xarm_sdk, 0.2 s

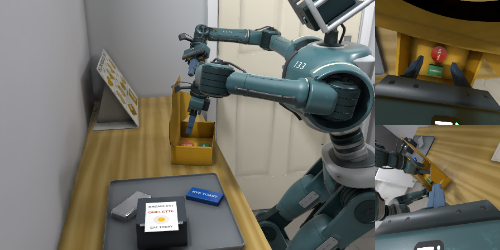R 482 -309 1038, 14 76 -63, 80 -46 -38, 0. L 461 -72 902, 25 -1 -97, 0 -100 1, 68. Base. Camera 317 1197 1425, 11 -92 -38, -99 -12 -1
right.set_servo_cartesian([481.6, -309.3, 1037.9, -149.2, -42.4, 38.4])
right.set_gripper_position(0)
left.set_servo_cartesian([461.3, -72.5, 902.2, 179.4, -14.5, 0.2])
left.set_gripper_position(524)
base.move(0.0, 0.0, 0.0)

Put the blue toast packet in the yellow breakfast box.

right.set_servo_cartesian([481.7, -309.0, 1038.0, -149.2, -42.4, 38.4])
left.set_servo_cartesian([444.7, -17.5, 918.0, 179.8, -12.6, -2.8])
base.move(-0.1, -0.2, 0.0)
